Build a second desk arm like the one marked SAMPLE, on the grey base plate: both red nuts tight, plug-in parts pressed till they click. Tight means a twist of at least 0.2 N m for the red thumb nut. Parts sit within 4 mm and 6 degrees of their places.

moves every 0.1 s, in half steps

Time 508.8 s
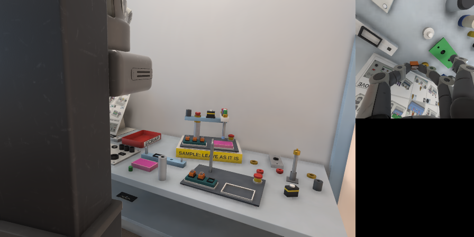C513 R382584548487597519402490484015t500479675i530595676m500517676r470602673e438459468

R529454470500554500500t500515494m500476489r500495502e476416480
R538462463500570498500t500517493m500473487r500495502
R545466457500574498500t500518493m500472487r500495502
R554470452500574498500
R562472446498574498500t500518493
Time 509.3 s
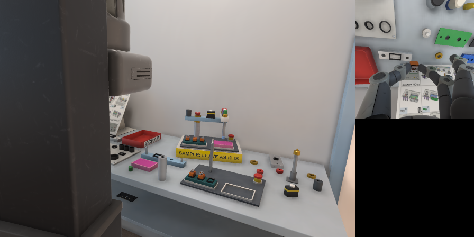C513 R395572538502597524412490547014t500479674i530595676m500517677r470596676e431436461

R563474442498572498500
R565476440500572498500
R568478437500574498500
R572478437498574498500
R574478434498574498500
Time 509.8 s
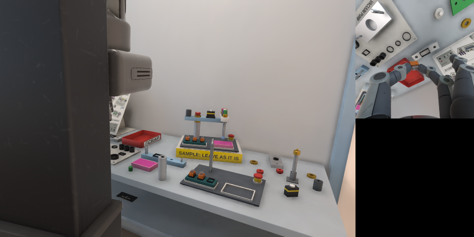C513 R414565521516597517465490593014t500480674i530595676m500517677r470595676e425421451

R575480432498574498500
R575480432498572498500
R577482432498572498500
R579482431498572498500
R581482431498574498500m500471486
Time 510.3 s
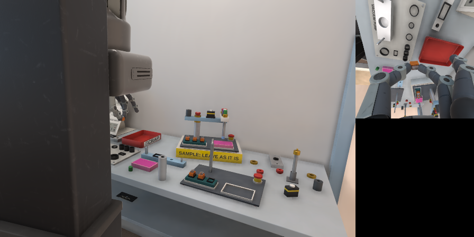C513 R436559501523597502534490593014t500480674i530595676m500517677r470595676e427411444

R583482430498574498500
R581484429500572498500
R581484429500572500500
R583484430498572500500
R583486430498572500500
